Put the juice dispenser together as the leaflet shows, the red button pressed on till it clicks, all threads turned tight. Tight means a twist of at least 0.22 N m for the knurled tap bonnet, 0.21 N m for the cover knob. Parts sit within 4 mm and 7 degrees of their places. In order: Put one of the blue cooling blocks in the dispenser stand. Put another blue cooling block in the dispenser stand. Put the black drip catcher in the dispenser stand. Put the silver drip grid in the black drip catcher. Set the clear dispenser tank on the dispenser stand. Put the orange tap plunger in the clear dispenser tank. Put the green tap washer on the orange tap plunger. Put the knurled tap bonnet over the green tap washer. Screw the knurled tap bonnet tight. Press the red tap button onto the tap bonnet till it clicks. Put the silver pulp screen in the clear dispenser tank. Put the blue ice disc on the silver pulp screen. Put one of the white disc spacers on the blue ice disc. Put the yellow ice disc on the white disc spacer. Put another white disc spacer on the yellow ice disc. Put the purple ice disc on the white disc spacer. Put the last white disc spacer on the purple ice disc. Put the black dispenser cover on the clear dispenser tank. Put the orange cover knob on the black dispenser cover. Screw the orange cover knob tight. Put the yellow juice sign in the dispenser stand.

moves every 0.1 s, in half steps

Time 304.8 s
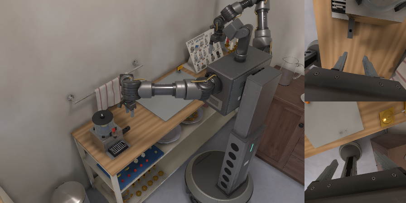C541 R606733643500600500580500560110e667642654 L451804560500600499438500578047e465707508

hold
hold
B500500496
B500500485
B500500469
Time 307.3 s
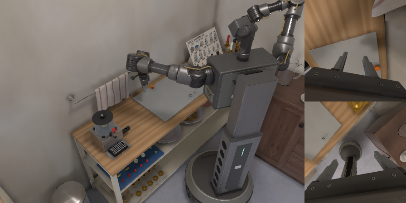C541 R650733641500600500597500523110e709643626 L474804627500600500474500597047e466707574

L530518537500484500500
L544526561500476500500
L552534573500470500500
L560538579500468500500
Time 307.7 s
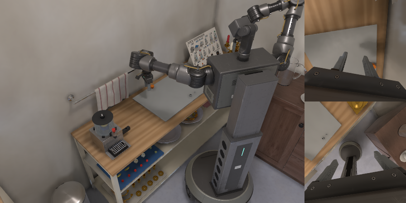C541 R650733641500600500597500523110e709643626 L482809638500600499459501591047e471711586

L561538582500466500500
L555538583502466501500
L545540583502468501500
L524542583500476500500
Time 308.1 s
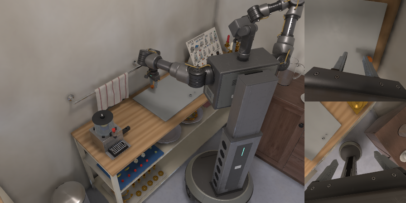C541 R650733641500600500597500523110e709643626 L493818656500600499438500579047e484719604

L501542580500482500500
L483536565502488501500
L473526547
L474516531
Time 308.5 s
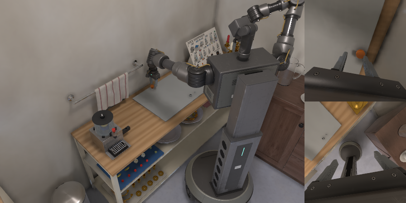C541 R650734641500600500597500523110e709643626 L492826670500600499431501572047e498727616

L482508519
L490504508
hold
hold
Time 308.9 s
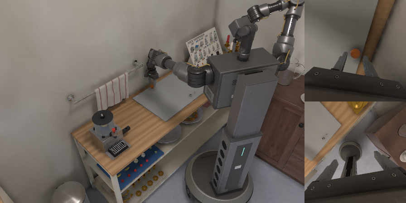C541 R650733641500600500597500523110e709643626 L489827673500600500431500573047e502730618

hold
hold
hold
hold
L498512499
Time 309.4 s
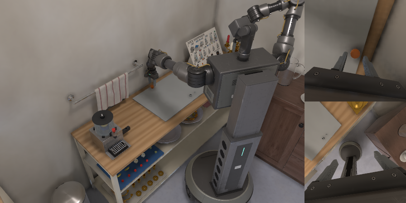C541 R650733641500600500597500523110e709643626 L489827673500600500431500573047e502730618

L498526499
L498530499
L500524500
L500518500
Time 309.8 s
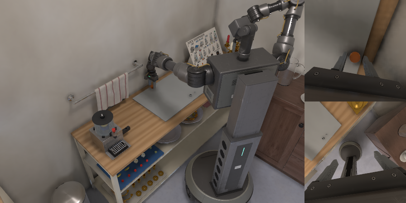C541 R650733641500600500597500523110e709643626 L489832672500600500431500573047e505734619

L500512500
L500508500
hold
hold
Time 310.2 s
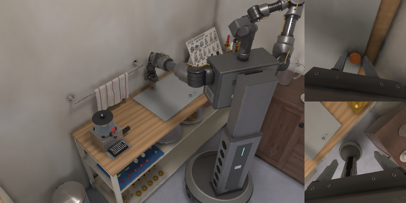C541 R650733641500600500597500523110e709643626 L489834672500600500431500573047e506736619

L500498500500498500495
hold
L500498500500500500500
L500500500500500500495
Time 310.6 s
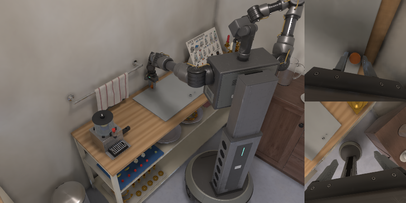C541 R650733641500600500597500523110e709643626 L489834672500600500431500572037e506736620

hold
L501500498500500500495
hold
L500500500500500500495
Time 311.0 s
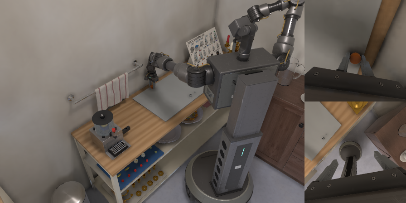C541 R650733641500600500597500523110e709643626 L489834672500600500431500572032e506735619

hold
L500500500500500500495
hold
L500500500500500500504
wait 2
L502476497
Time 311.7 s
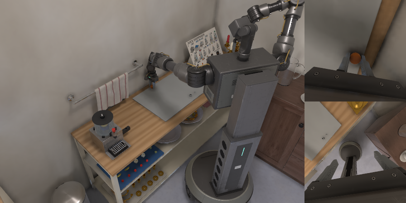C541 R650733641500600500597500523110e709643626 L489834672500600499431500572031e506736619

L509456489
L526456462500496500500
L543468432500488500500e416456441
L522466421501468498500
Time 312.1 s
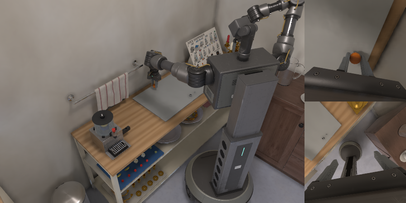C541 R650733641500600500597500523110e709643626 L495825663499600500426499568031e492727611

L490462421499450497500
L461460428499438497500
L450460438498436499500
L450462445498440499500
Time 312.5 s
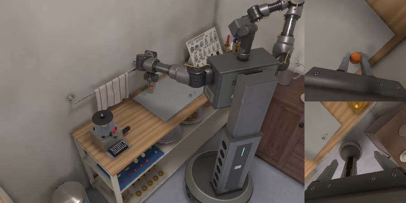C541 R650733641500600500597500523110e709643626 L487816649500600500404500530031e478722596

L453464452498444499500
L460470459500454500500
L467476466500462500500
L478484476500474500500e485484476
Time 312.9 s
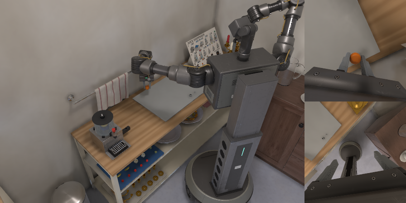C541 R650733641500600500597500523110e709643626 L479811641500600500400500498031e471720586

L487490484497482501500e495482489
L494494494
L498498499500498500500
hold
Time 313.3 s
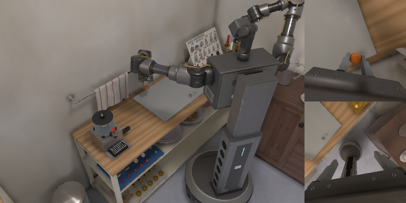C541 R650733641500600500597500523110e709643626 L478810639500600500400500492031e470718584

hold
hold
B500500504
B500500515
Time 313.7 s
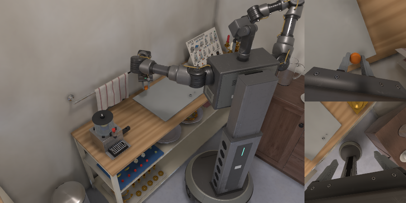C541 R649733641500600500597500524110e709643626 L477810638500600500400500492031e470718583

B500500532
L498502496 B500500548
R494498498 L496502495 B500500559
R494498498 B500500567
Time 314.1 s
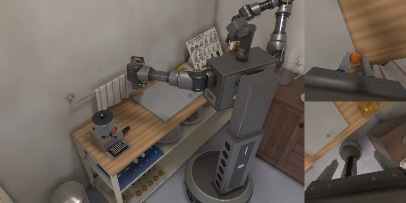C541 R636733644500600500594500535110e697643637 L466810619500600500402500479031e466718563

L498500499 B500500569
B500500568
L501498498 B500500563
B500500555
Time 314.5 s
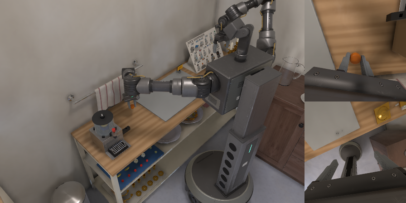C541 R612733644500600500583500555110e676643650 L452810582500600500409500458031e464718531

B500500540
L502498504 B500500525
hold
R508502503 L503498507
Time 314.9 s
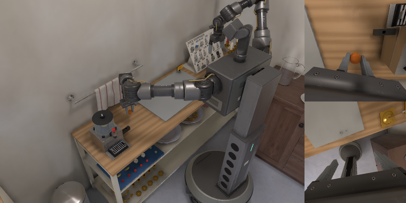C541 R605733643500600500580500560110e666643654 L449810572500600500412500453031e465718518

hold
R502500501
hold
hold
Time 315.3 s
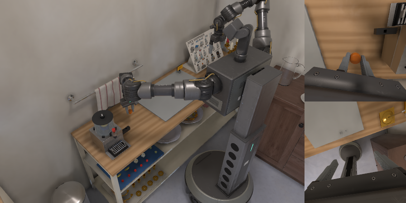C541 R606733643500600500580500560110e667643654 L449810572500600500412500453031e465718519

hold
hold
L500476500e499482497
L496452495500496500500e500458493
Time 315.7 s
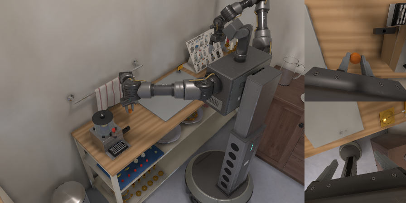C541 R606734644500600500580500560110e667643654 L449807573500600500412500453031e465716519

L489426488500488500500e500438486
L478412478500480500500e503430481
L465412467500470500500e505438475
L454422454498458499500e507448471
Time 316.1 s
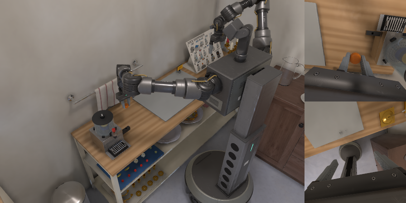C541 R606734643500600500580500560110e667643654 L444789567500600500422500438031e465703514

L442434447498448499500e506462473
L435448439500442500500e505476472
L434458437500440500500e504482476
L433460435499440502500e504480486
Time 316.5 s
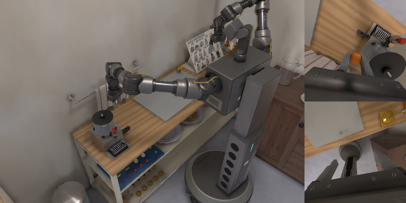C541 R606733643500600500580500560110e667643654 L432779556501600501449501414031e467697508

L430458436499440502500e503482499
L431458437499440502500e502486508
L436462440499444502500e500490517
L442468447499448502500e499492531
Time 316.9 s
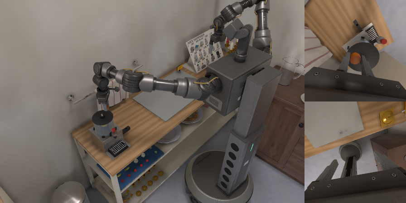C541 R606733643500600500580500560110e667643654 L416770541500600501495501400031e467694509

L451474455497456501500e502494537
L461478464497466501500e501496542
L474482478500478500500e501500534
L483488486500484500500e501502527
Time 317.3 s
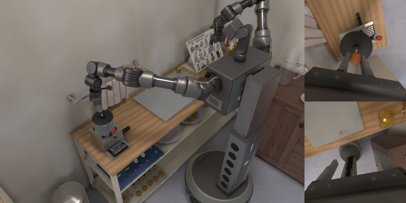C541 R606734643500600500580500560110e667643654 L409766535500600500518500402031e467693517

L491496492
hold
hold
hold
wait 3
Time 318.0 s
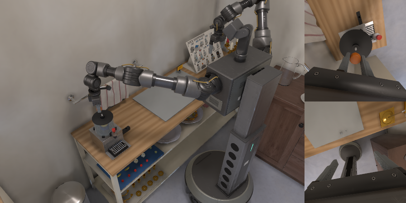C541 R606733643500600500580500560110e667643654 L408766534500600500520500402031e467693519

hold
hold
L507512500
L513524502
L513526502
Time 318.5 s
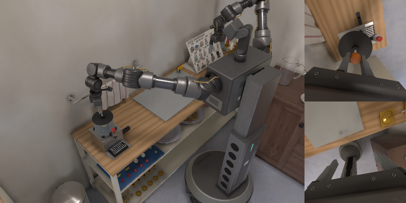C541 R606734644500600500580500560110e667643654 L409768534500600500520500402031e467694516

L506520502
L502516501
L502514501
L502512501
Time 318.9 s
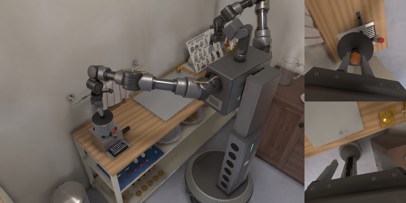C541 R606734644500600500580500560110e667643654 L410772534500600500520500402031e467696513

L501510498
hold
hold
hold
hold
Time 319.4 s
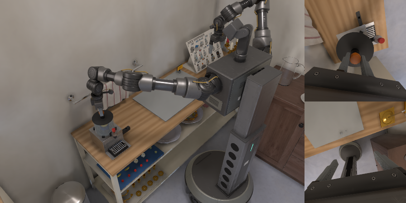C541 R606733643500600500580500560110e667643654 L410773534500600500520500402031e467696513

L502504501
L500510500
hold
L500502500
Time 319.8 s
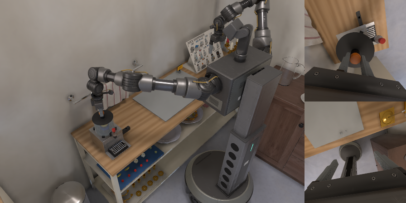C541 R606733643500600500580500560110e667643654 L410775534500600500520500402031e466697513

hold
hold
L500502500500516500490
L500502500500536500500
L500502500500566500500
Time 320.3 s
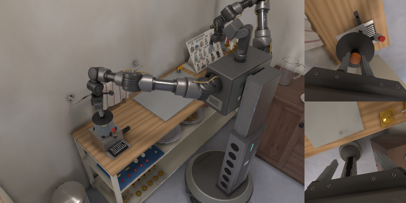C541 R606733643500600500580500560110e667643654 L410775534500600500508500400031e466697512

L500502500500592500500
L500502500500608500500
L500502500500610500500
L500502500500610500500
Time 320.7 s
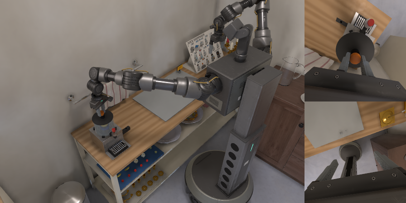C541 R606733643500600500580500560110e667643654 L410775534500600500440500420031e467695512

L502502501500610500500e501500496
L502502501500610500500
L501502498500610500500e498504499
L501502498500608500500
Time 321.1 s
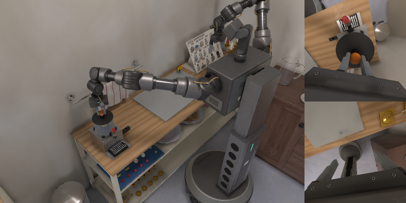C541 R606733643500600500580500560110e667643654 L410775534500600500401500488031e467694512

L501502498500608500500e499502502
L503502499500608500500
L503502499500608500500e498504499
L503502499500610500500
